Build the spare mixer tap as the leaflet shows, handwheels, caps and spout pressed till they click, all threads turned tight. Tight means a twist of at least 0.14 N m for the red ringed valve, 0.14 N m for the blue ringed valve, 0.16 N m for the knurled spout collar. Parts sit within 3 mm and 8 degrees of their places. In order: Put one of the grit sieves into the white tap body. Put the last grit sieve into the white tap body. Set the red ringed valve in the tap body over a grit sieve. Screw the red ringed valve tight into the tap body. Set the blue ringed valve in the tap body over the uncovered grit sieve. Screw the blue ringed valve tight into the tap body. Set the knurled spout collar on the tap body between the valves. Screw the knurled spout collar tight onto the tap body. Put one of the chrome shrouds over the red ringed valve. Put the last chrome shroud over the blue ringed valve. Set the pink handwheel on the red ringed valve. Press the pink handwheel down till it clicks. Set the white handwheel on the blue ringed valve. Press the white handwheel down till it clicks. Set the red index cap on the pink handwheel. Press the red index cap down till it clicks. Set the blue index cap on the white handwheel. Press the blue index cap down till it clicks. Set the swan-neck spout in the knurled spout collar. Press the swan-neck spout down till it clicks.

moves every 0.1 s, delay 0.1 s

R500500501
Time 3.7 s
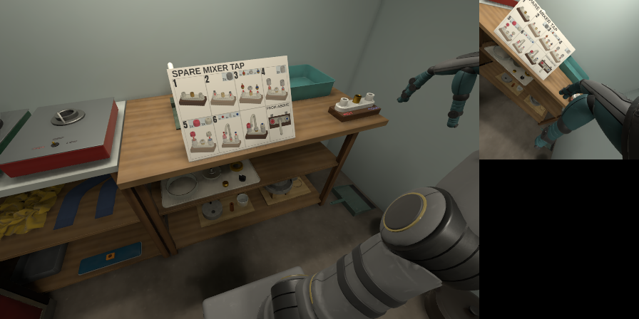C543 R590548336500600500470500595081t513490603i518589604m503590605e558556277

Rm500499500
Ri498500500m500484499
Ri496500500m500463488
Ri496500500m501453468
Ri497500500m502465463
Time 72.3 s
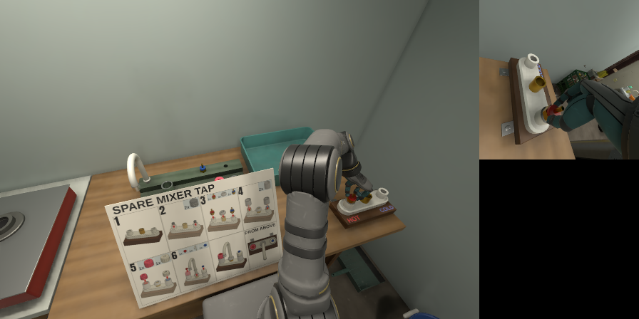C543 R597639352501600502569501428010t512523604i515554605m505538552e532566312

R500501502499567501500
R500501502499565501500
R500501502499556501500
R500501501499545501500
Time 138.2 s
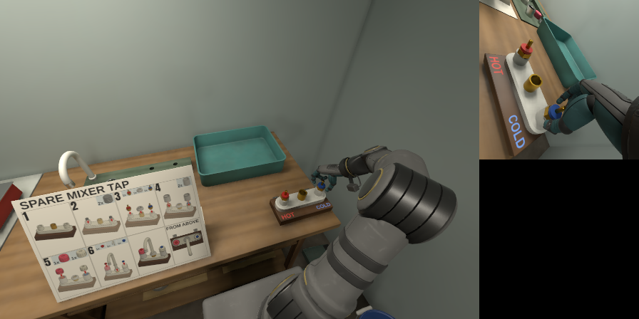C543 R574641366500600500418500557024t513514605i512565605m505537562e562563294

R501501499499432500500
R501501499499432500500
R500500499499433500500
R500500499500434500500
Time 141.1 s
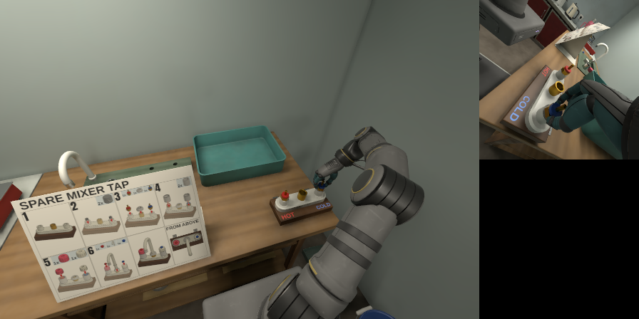C543 R574641365500600499400500507011t512522604i514555605m505537555e565569300

R499499499501570500500
R499499499501570500500
R499499499500569500500
R499499499500569500500
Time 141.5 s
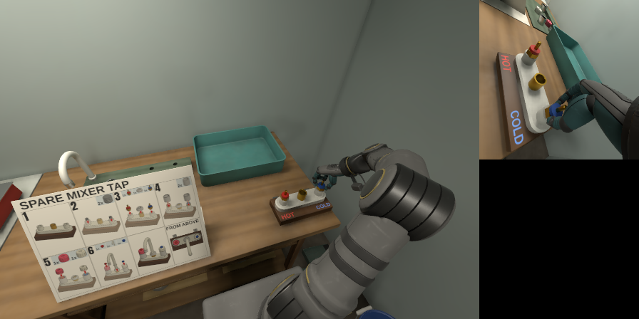C543 R574641365500600500436500577011t511522604i514555604m505537554e554557288

R499499499500568500500t506523492m500501499
R499499499501559500500
R499499499501549500500
R498499499500541500500
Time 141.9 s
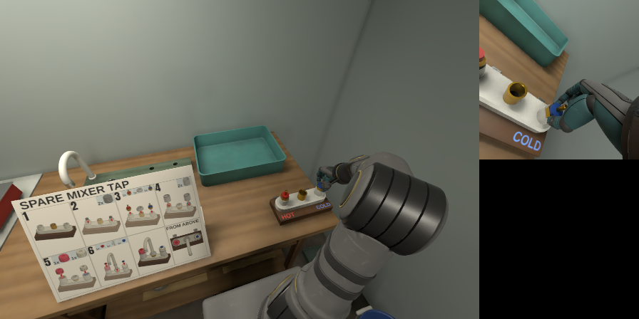C543 R575642365499600499504501600011t511523604i513556605m505538553e542552283

R498499500500537500500
R498499500500534499500e478498502
R497499500501532499500
R497499501500533499500
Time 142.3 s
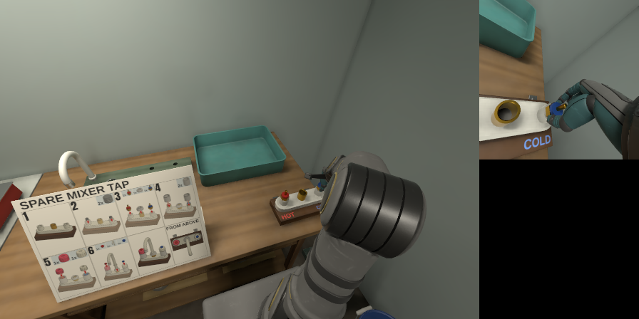C543 R575642365499600499545501589011t512524604i513557605m505538553e535551283

R498499501500536499500t505519493i503478492e480502511
R499499501500542499500
R499499501500552499500
R499499501500561498500
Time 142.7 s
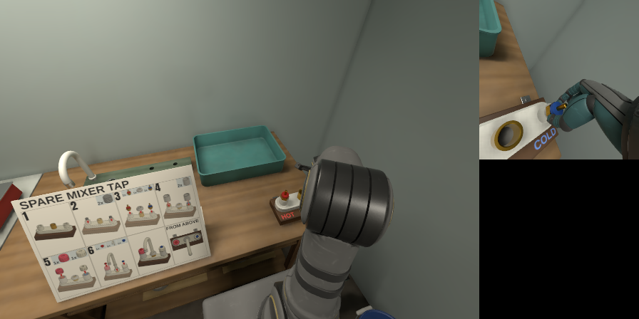C543 R574641365498600500579501562010t513525604i513558605m505538553e529552288

R499499502500566498500
R499499502500568498500
R499499501500569499500
R499499501500569500500
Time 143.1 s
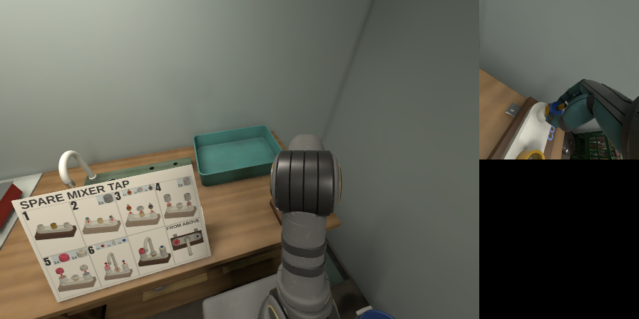C543 R575641365500600501600500491011t514523604i513556605m505538553e522559302

R499499501500569500500
R499499501499569500500
R499499501499569500500
R500500501499568501500
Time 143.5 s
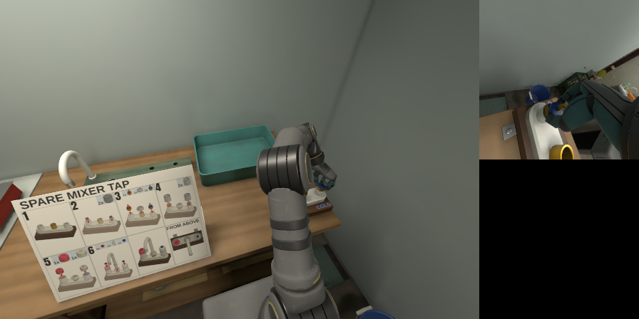C543 R575641365501600501563500422011t515523604i513556605m505538553e524572318

R500499500500567501500
R500499500500561501500
R500499500499550501500
R500499499499536501500t501521493
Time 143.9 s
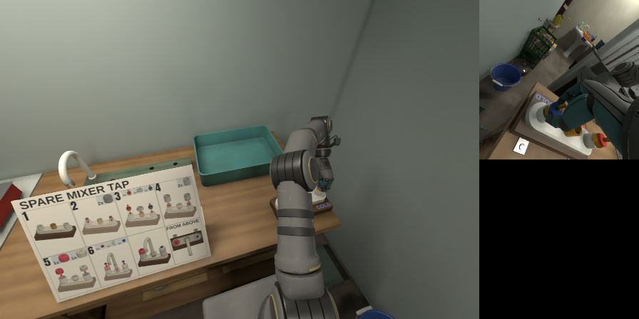C543 R574641365501600500493501400011t515523604i513556605m505538553e534583326

hold
R500499499500509500500
hold
hold
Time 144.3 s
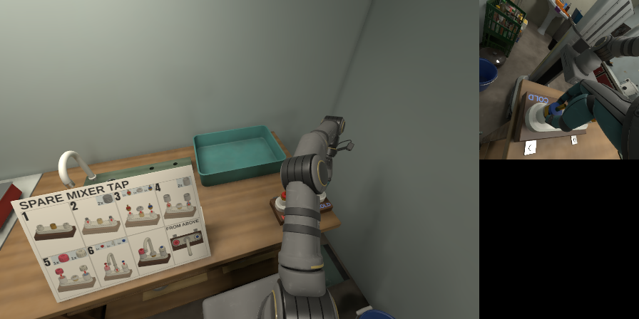C543 R574641365500600500469500405012t514522604i513555605m505538553e537585326

hold
Rt501518494i502484494
R500499500500499500500t501507498i501494498
Rt500499500i500501500
R500499500500498500500t500499500
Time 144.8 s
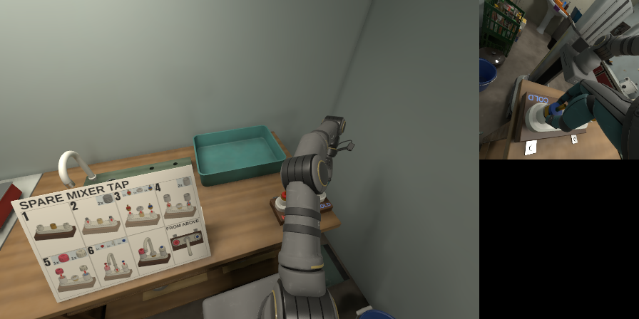C543 R574641365501600500469500405013t514521604i513556605m505538553e537585326

R500499500500498500500t500498500i500501500
R500500500500496500500t500498500i500502500
R500500500500489500500t500494500i500505500m500500501
R500500500500478500500t499494500i500507500m500499504
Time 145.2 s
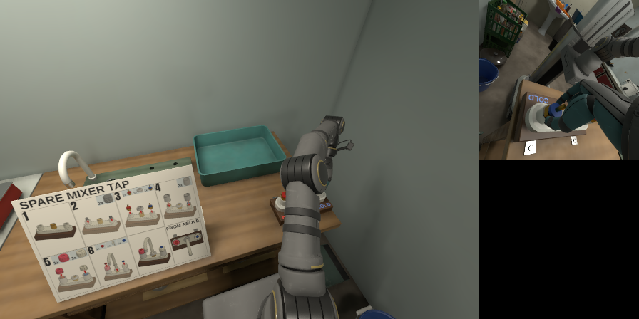C543 R575641365501600500472500404017t514519604i513558605m505538553e537584326

R500499500500463500500t499496500i500505500m500498506
R499499500500450500500m500499506
R499499500500440500500m500500506
R500499500500435500500m500500502
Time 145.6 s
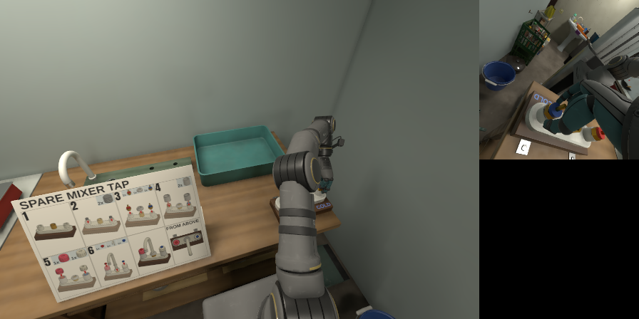C543 R575641365500600500524500403023t513514604i513564605m505536560e528578323

R500499500500433499500m500500503
R500499500500433499500
R500500500500433499500m500500502
R500500500499433500500m500500502
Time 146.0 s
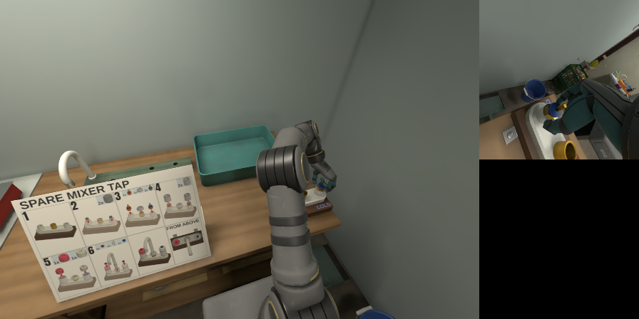C543 R575641365500600501580500440024t513514604i513564605m505536562e520565310

R500500501499433500500
R499500501500433500500m500501501
R499501501500433500500
R499501500501435500500
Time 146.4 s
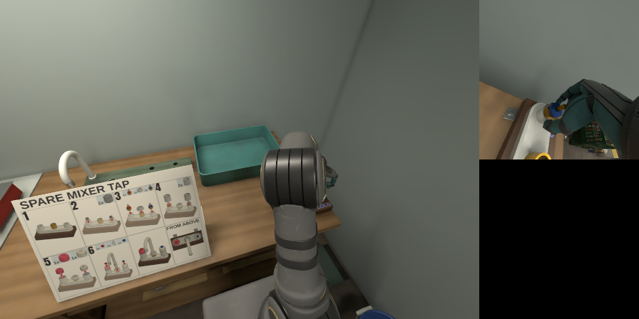C543 R575641365500600500599500514024t513514604i513564605m505537563e524554294

R499501501500443500500
R499500501501453500500m500500499
R499499501500460500500
R500499501500464500500
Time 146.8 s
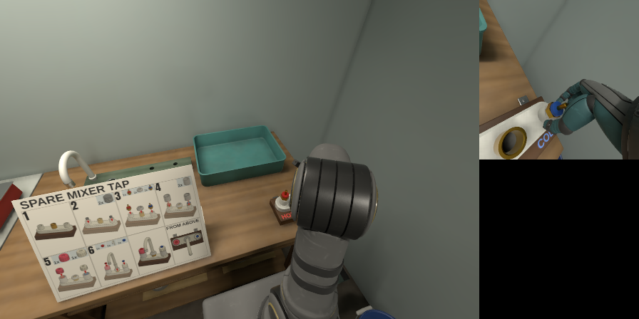C543 R574642365499600500571501571024t513514604i513564605m505537563e531551285

R500499502500466500500e520499491
R500499502500468499500
R500499502501468499500
R500498502501472500500
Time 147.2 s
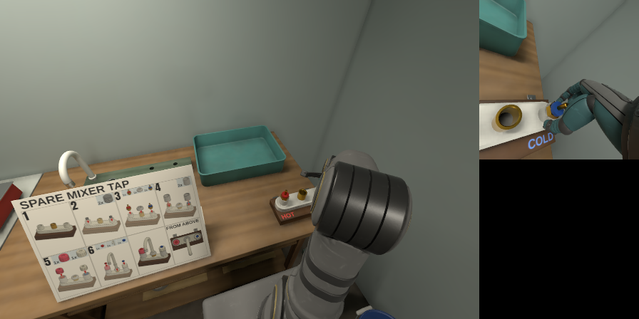C543 R574642365499600499540501592024t513514604i513564605m505537562e537551283

R499498503501482500500
hold
Rm501500500
hold
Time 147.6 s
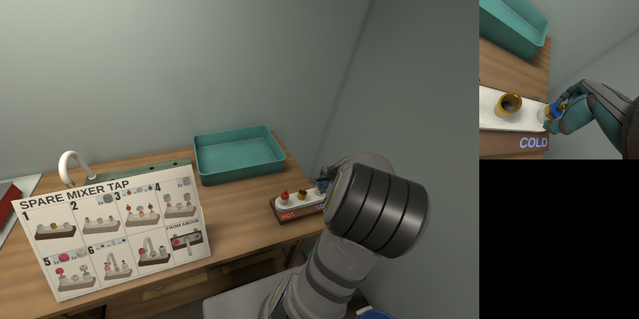C543 R575641365500600501521499598024t513514604i513564605m505537562e539551283

hold
Rt500505500i500496500
Rt500511500i500491500m499500500
R498501501499501500500t500512500i500489500
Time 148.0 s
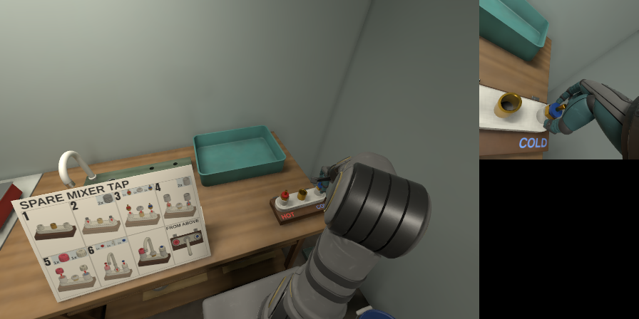C543 R575641365499600501520499598018t513518604i513560605m506537563e539551283

R498501501499502500500t499510500i500490501
Rt500503499i501496499m500500499
R498501500500502500500t501512496i502487496m500500497
Rt503522492i504479491
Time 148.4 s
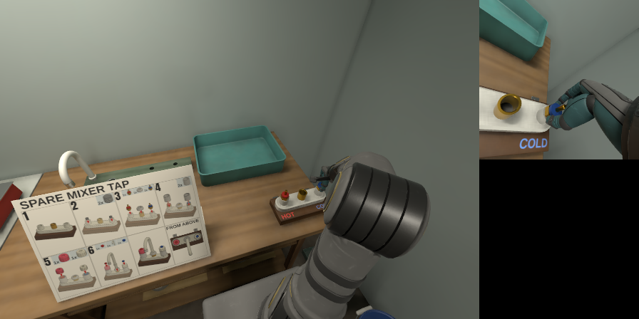C543 R575641365499600501522500597012t513522604i513556605m505537562e539551283

R498501500499503500500t502522491i503479491m500500497
R498501500499511500500t503525490i503476490m500500497
R498501500499520500500t503525491
R498501500499526499500m500500497
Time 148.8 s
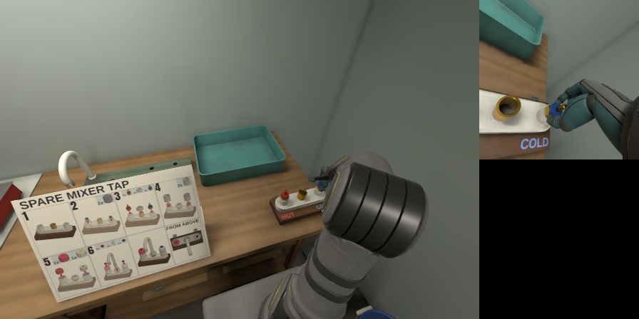C543 R575641365499600500533500594009t509524604i521555605m505537558e537551283

R497501501500529500500t508524491
R497500501500532500500t512523492i494477490m500500498
R497500501500535500500t514522491i493477489m500500498
R498500501500539499500
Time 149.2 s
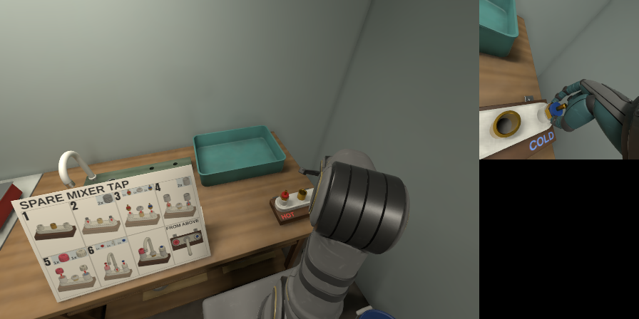C543 R574641365498600500563501577009t511525604i514557605m505538555e533551284

R500501501499548498500t510523491i503475490m500500498e480506522
R500500501500557498500
R500500502500564498500t504522492m500500498
R499500502500566498500
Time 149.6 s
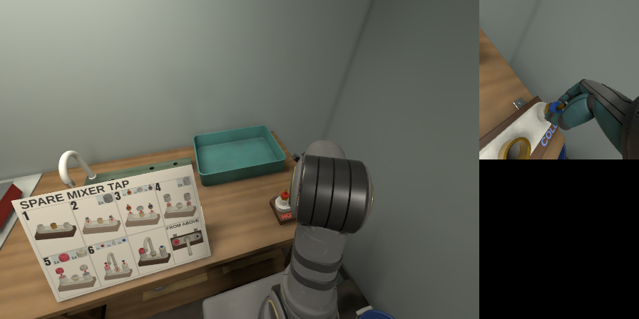C543 R575641365498600501596501528010t518525604i512557605m505538553e527553292

R499500502499564498500t500522491
R499500501499559499500
R499500500499549499500
R499500499500538499500t507523491
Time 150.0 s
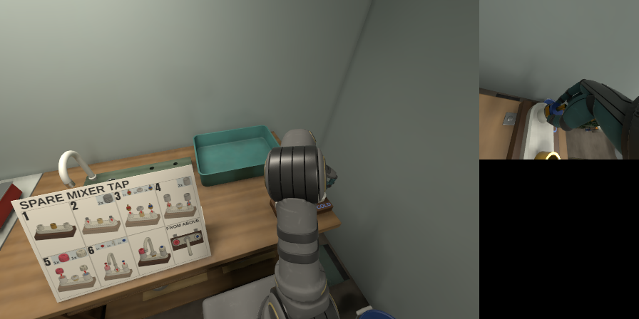C543 R575641365500600501592500461010t511524604i514557605m505538553e523562306

R499500499500531499500
R500499500500500500500
Rt510524491
hold
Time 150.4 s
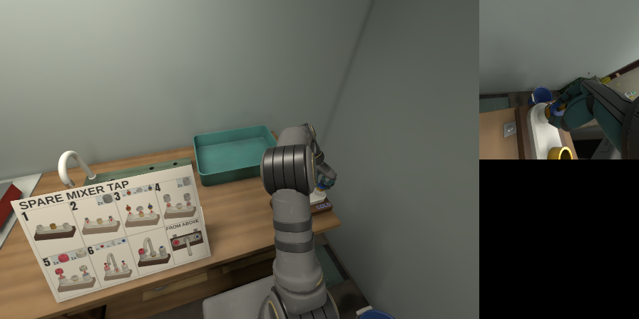C543 R575641365500600501586501449010t511524604i514557605m505538553e522564309

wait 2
Rt509523491
Rt505511497i501488497
Rt500499500i501500500
Ri500501500
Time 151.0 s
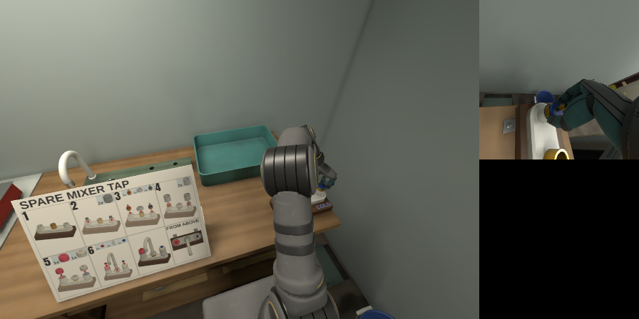C543 R575641365500600501588500452011t511524604i514557605m505538553e522563309

R500500500t500499500i499502500
Rt501498500
R500500500t501497500i500503500
Rt501491500i500507500m500499504
Rt501493500m500500505
